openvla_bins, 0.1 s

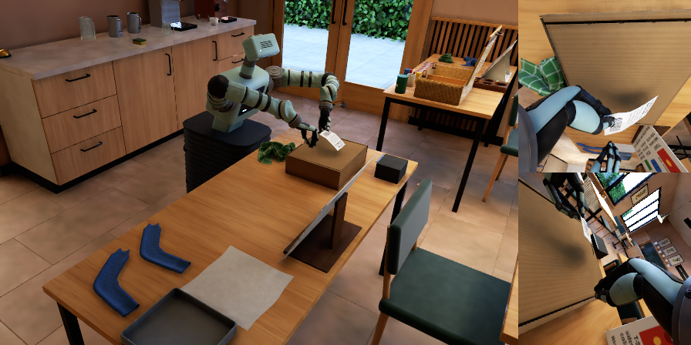R 224 -120 1807, 16 92 35, 99 -16 -3, 0, tips 12 36 104, 18 42 105, 3 43 105. L 315 -195 1929, 9 65 -76, 45 -70 -55, 0, tips 12 -35 104, 18 -41 105, 3 -43 104. Base. Camera 968, 2 -87 -50

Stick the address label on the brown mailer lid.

139 125 131 122 120 128 0 128 128 128 128 128 128 128 128 128 128 128 128 128 128 128 0 128 128 128 128 128 128 128 128 128 128 128 128
